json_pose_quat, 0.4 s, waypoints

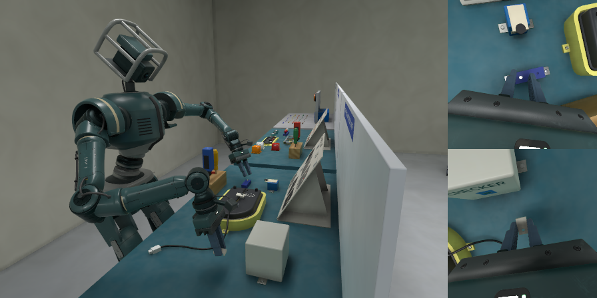R 534 -307 63, 26 1 -97, 5 -100 0, 21. L 427 324 59, 46 -20 -87, -41 -91 0, 25. Base. Camera 804 -916 524, -36 90 -25, 93 36 -4
{"right": {"position": [0.534, -0.307, 0.063], "rotation": [0.004, -0.991, -0.027, -0.130], "gripper": 0.021}, "left": {"position": [0.427, 0.324, 0.059], "rotation": [0.054, 0.944, -0.204, 0.253], "gripper": 0.025}, "base": [0.000, 0.000, 0.000]}

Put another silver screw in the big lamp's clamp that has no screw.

{"right": {"position": [0.534, -0.267, 0.069], "rotation": [0.032, -0.961, -0.244, -0.127], "gripper": 0.018}, "left": {"position": [0.426, 0.324, 0.059]}}
